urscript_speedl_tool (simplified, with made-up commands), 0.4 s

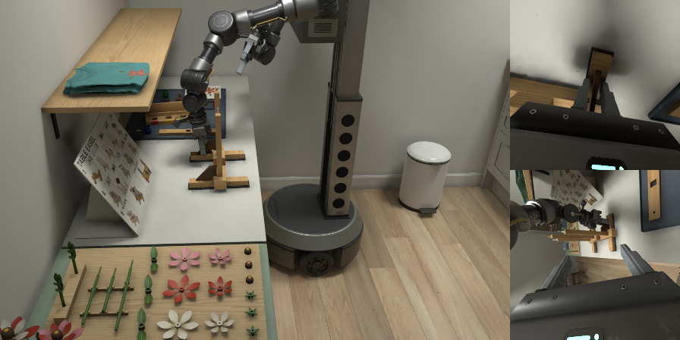R -51 652 1959, -39 51 -77, -16 78 61, 89. L -196 908 1693, 10 100 1, -9 0 100, 20. Base. Camera 1734, 0 51 86, 100 -1 0

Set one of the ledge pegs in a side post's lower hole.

right: speedl(in_tool([0.000, 0.000, 0.000, 0.00, 0.00, 0.00]), a=5)
right: rq_move(49)
left: speedl(in_tool([0.001, 0.001, -0.012, 0.00, 0.00, 0.00]), a=5)
left: rq_move(208)
set_base([0.000, 0.000, 0.000])
